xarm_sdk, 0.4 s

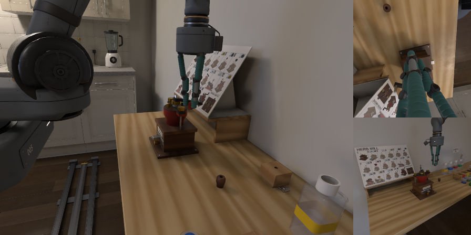R 528 112 218, 1 0 -100, -87 -49 -1, 18. Base. Camera 303 -403 381, 31 88 -36, 95 -31 4
arm.set_servo_cartesian([527.5, 112.4, 218.2, -179.2, -0.2, -60.5])
arm.set_gripper_position(123)
base.move(0.0, 0.0, 0.0)

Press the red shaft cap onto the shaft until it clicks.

arm.set_servo_cartesian([525.1, 208.4, 242.3, -179.5, -0.2, -60.5])
arm.set_gripper_position(0)
